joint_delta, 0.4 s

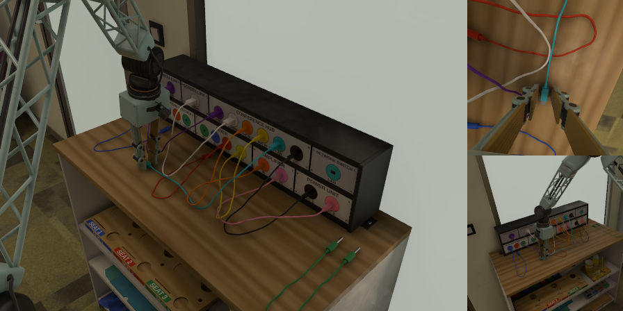R joints 56 36 108 11 34 -69, 480 -602 30, 12 1 -99, -7 100 0, 30. Torso joints 48. Base. Camera -547 -4 817, 61 -57 -56, -69 -73 0

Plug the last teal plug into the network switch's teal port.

R499504501501494500470 B500500500
